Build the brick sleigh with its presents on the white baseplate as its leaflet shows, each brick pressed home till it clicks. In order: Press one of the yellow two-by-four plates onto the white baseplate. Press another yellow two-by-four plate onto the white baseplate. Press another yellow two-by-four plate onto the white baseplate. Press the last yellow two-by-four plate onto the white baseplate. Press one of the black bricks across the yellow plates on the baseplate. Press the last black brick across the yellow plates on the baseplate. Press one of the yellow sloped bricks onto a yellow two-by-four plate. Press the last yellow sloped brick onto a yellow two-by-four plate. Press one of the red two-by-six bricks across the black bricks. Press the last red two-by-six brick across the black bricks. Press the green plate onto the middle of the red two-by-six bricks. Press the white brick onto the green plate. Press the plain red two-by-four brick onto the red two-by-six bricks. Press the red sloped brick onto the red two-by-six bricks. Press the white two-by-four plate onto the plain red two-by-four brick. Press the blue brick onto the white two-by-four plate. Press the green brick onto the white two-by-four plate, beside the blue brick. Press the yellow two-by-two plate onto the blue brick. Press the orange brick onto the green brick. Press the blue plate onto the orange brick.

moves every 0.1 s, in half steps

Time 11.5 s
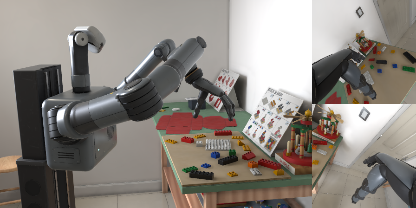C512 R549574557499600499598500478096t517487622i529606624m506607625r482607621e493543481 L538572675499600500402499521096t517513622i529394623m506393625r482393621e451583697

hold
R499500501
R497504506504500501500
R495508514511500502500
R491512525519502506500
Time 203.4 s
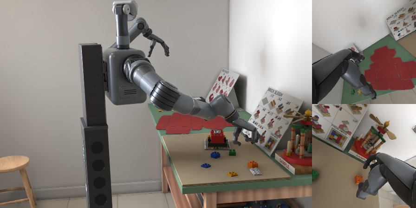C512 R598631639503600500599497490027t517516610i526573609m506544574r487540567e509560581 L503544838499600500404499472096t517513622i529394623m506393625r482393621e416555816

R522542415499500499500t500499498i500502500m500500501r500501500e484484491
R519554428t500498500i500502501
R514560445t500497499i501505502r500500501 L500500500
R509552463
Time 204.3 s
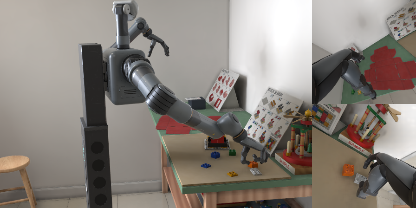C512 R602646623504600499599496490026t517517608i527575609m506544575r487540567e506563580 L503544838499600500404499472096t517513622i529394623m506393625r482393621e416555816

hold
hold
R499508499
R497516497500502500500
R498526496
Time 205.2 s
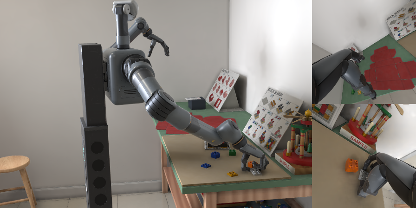C512 R602653623504600499599496489020t517521607i526570609m506544575r487540567e505570582 L503544838499600500404499472096t517513622i529394623m506393625r482393621e416555816

Ri499495500
Rt500502500i499495499
Rt500503500i499495499
R501504499t501500500i500499499
Rt501502500i500498499m500500498r500500498
Rm500500497r500500497
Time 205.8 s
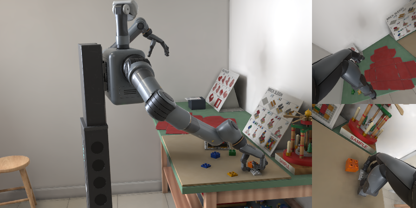C512 R602653623504600499599496489016t517522607i526565609m506544575r487540566e505570582 L503544838499600500404499472096t517513622i529394623m506393625r482393621e416555816

Rt500502500m500500497r500500497
Ri500497499m500500497r500500497
Rm500500497r500500497
R501502499m500500497
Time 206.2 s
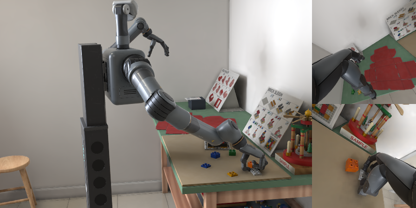C512 R602653623504600499599496489015t517523608i526565609m506544571r487540562e505570582 L503544838499600500404499472096t517513622i529394623m506393625r482393621e416555816

hold
R501500499
R501494499m500500499r500501499
R500486500
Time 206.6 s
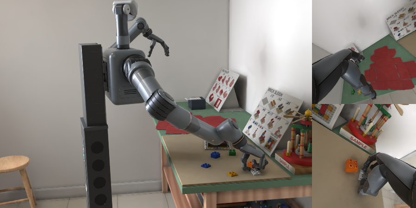C512 R602652623504600499599496489015t517523608i526565609m506544568r487541561e505569582 L503544838499600500404499472096t517513622i529394623m506393625r482393621e416555816

R499472504500498500500
R494456513500494500500
R488442532500484500500e505446486
R480434552500474500500
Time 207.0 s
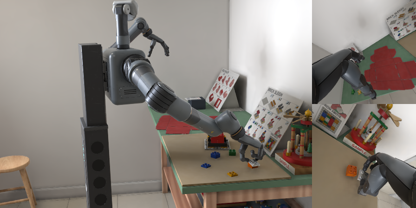C512 R600642628504600499600496498015t517523608i526565609m506544568r487541560e505562580 L503543838499600500404499472096t517513622i529394623m506393625r482393621e416555816

R474436565500468500500
R470446572500464500500
R471460574500462500500
R473472575501462501500
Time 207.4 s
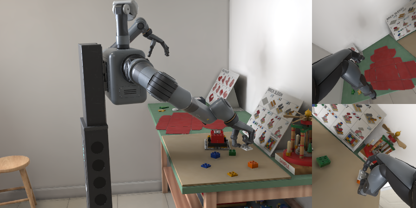C512 R593631645504600501596496528015t517523608i526565609m506544568r487541560e508550579 L503544838499600500404499472096t517513622i529394623m506393625r482393621e416555816

R473486572501464501500
R471496574500464500500
R470500575500462500500
R471500574500462500500
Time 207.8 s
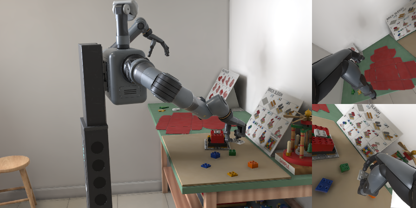C512 R587630659504600501586496551015t517523608i526565609m506544568r487541560e510552580 L503544838499600500404499472096t517513622i529394623m506393625r482393621e416555816

R471500574501464501500
R473500575501464501500
R473498575500462500500
R473498572500462500500
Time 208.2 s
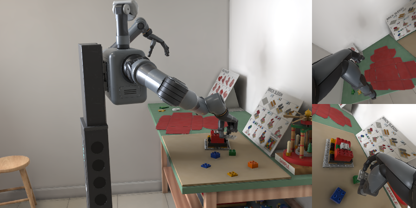C512 R581630676503600502568496573015t517523608i526565609m506544568r487541560e516557583 L503544838499600500404499472096t517513622i529394623m506393625r482393621e416555816

R471500574501464501500
R471500574501464501500
R471500571500464500500
R472500567500466500500
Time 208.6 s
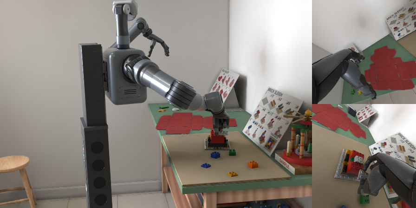C512 R574630692502600503546496589015t517523608i526565609m506544568r487541560e524561589 L503544838499600500404499472096t517513622i529394623m506393625r482393621e416555816

R478498558501472501500
R484498545501478501500
R490502529500486500500
R492504517500490500500
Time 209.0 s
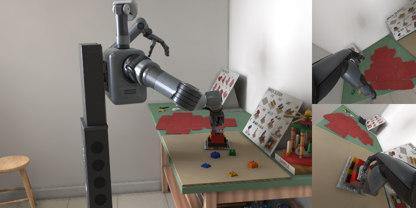C512 R571631701501600504532496595015t517523608i526565609m506544568r487541560e530564595 L503544838499600500404499472096t517513622i529394623m506393625r482393621e416555816

R496504507
R500500503
hold
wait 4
R499504499499496501500
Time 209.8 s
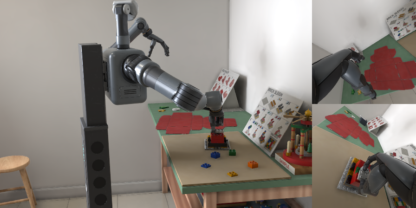C512 R571631701501600504531496595015t517523608i526565609m506544568r487541560e531565595 L503544838499600500404499472096t517513622i529394623m506393625r482393621e416555816

R499508499497494506500
R500508500497494506500
R500508500497494503500e512490505
R501508501
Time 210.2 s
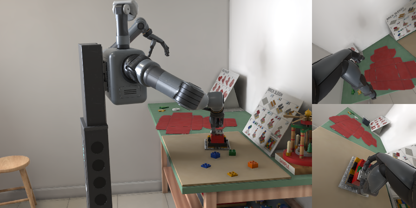C512 R570633701497600502526499596015t517523608i526565609m506544568r487541560e533563597 L503544838499600500404499472096t517513622i529394623m506393625r482393621e416555816

R504506501
R503508503
R501506501
R501504501
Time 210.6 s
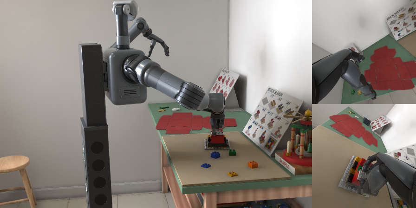C512 R571634702497600502526499597015t517523608i526565609m506544568r487541560e533564597 L503544838499600500404499472096t517513622i529394623m506393625r482393621e416555816

hold
R500502500
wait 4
R500500500i500499500
Rt501500500i500499500
R500498500t500499500i500501500
Rt500498500i500502500
R500496500t500497500i501503500
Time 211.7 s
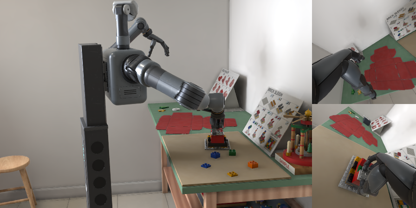C512 R571634702497600502526499597017t517522608i526566609m506544568r487541560e533564597 L503544838499600500404499472096t517513622i529394623m506393625r482393621e416555816

R500494500t500503500i500497500m500500507r500499506
R500490500t500510500i500495500
R501486499t500512500m500500505
R511488497t500509499i500495500
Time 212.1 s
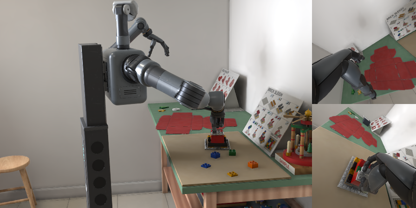C512 R572632701497600502526499597006t517531608i525562609m506544575r487540566e534563597 L503544838499600500404499472096t517513622i529394623m506393625r482393621e416555816

R520494496497500497500t500496499i500499500
R521498497t500497499i500497499m500500498r500500499
R517498499497500497500t500499500i500498500m500499500r500500501
R510500498m500500501r500500501
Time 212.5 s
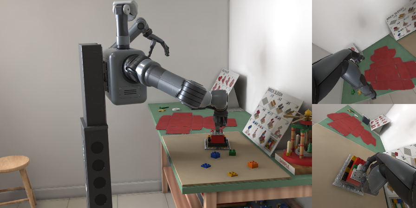C512 R576631701499600500526501597005t518530607i525559609m506544574r487540567e535562598 L503544838499600500404499472096t517513622i529394623m506393625r482393621e416555816

R501502499t500504500m500500501
R500504500t500501500
R500508500t500502499i500497499m500500499r500500498
R500514500t500501500i500499500m500500501r500500499
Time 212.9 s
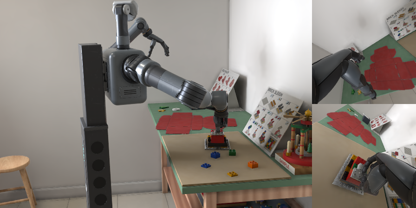C512 R576633701499600500526501596002t518532607i525557608m506544574r487540566e535563598 L503544838499600500404499472096t517513622i529394623m506393625r482393621e416555816

R500518500i500499500m500500501
R499522499t500503499i500498499m500500498r500500499
R499530499r500500497
R500532497m500500497
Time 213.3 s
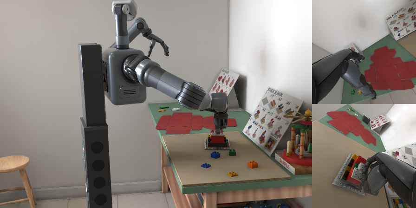C512 R576634701500600500526500597000t518534605i525555606m506544573r487540564e535564599 L503543838499600500404500472096t517513622i529394623m506393625r482393621e416555816

R500536497t500502501m500500497r500500497
Rm500500497r500500497
R500534494
Rm500500497r500500497
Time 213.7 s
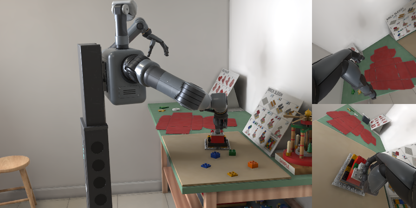C512 R576635702500600501526499596000t519536603i525554604m506544569r487540560e535565599 L503544838500600500404500472096t517513622i529394623m506393625r482393621e416555816

hold
Rm500500497r500501498
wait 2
R498518493t499499503i500502503r500501500
R498502493t498496504i500506504m500500503r500500503
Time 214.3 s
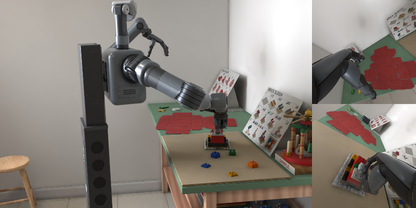C512 R576635702500600500526500596000t519537604i525554605m506544566r487542558e535565599 L503544838499600500404499472096t517513622i529394623m506393625r482393621e416555816

R500486494t499492504i501509504m500500506r500498506
R500472494t499491503i501509503m500499507r500498507
R497468497i500506501m500500506r500499505 L499498499
R497476500
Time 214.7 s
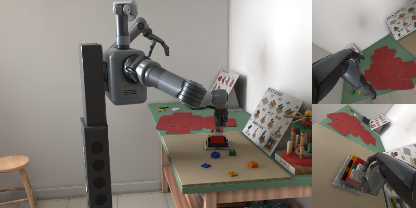C512 R576630701499600500526501596008t518529607i525563608m506543574r487540565e535562598 L503543838499600500404499472096t517513622i529394623m506393625r482393621e416555816

R501486501m500501501
R501492501
hold
hold
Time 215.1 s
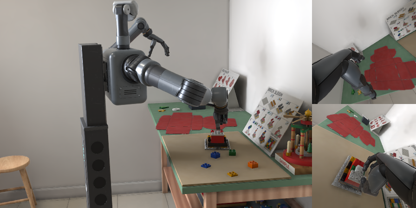C512 R576628701499600500526501596009t518528607i526565609m506544575r487540566e535561598 L504544838499600500404499472096t517513622i529394623m506393625r482393621e416555816

hold
Rt500499502i500501503m500500501
Rt499494508i501509511m500501512
Rt499480515i502525516m500510531
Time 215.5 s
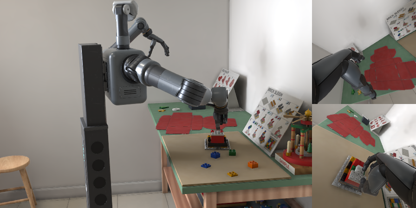C512 R576628701499600500526501596013t517526610i526568614m506544579r487540566e535561598 L504544838499600500404499472096t517513622i529394623m506393625r482393621e416555816

Rt500468513i503533511m500538545
Rt501470506i503528502m500559534
Rt501480500i501513499m500545516
Rt500490498i501507498m500526501
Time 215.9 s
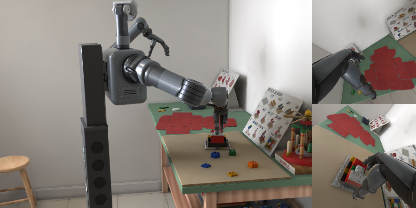C512 R576628701499600500526501596091t517492623i529603624m506596625r487540566e535561598 L503544838499600500404499472096t517513622i529394623m506393625r482393621e416555816

Rt500495499m500511500
Rm500506500
Ri500501500
R503498497500502500500
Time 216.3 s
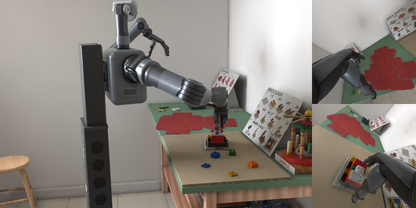C512 R576628701499600500526501596096t517487622i529607623m506607625r487540566e535561598 L504544838499600500404499472096t517513622i529394623m506393625r482393621e416555816

R511490491500508500500
R519484482500516500500t500504501i499491502m500496500
R525488466500526500500t500509502i499488502m500491500
R521494449500534500500t500514502i499487501m500489500 L499500499
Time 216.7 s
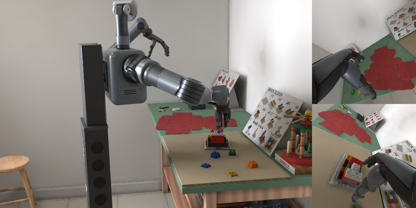C512 R580625697499600500538501593094t517490623i528598625m506602625r487540566e533559595 L504544838499600500404499472096t517513622i529394623m506393625r482393621e416555816

R505500437500536500500t500512501i499489500m500489500
R486502431500536500500i499490500m500489500
R468508425500536500500i499490500m500489500
R455518425499534499500t499504499i499490500m500488500
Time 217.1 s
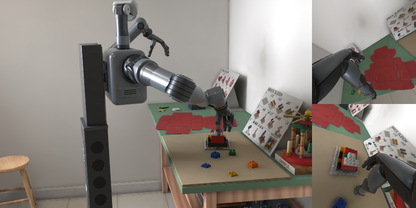C512 R578626682499600500562501579067t517503624i527584625m506588625r487540566e522554586 L503544838499600500404499472096t517513622i529394623m506393625r482393621e416555816

R450534433499528499500t499508500i500497500m500494500
R456550447500522500500t500510500i500497500m500495500
R470562465499514501500t500509500m500496500
R483562480499508501500t500502499i500495499m500496499
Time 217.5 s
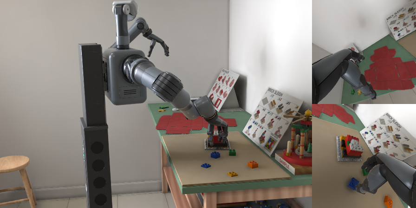C512 R568635670499600499574501567050t517513624i526579625m506579625r487540566e511553580 L503544838499600500404499472096t517513622i529394623m506393625r482393621e416555816

R492546490t500498500i500499500m500499500
R498526496t500502500
R500510500t501514498i500495499m500494498r500501499
Rt500500499i500501500m500500499
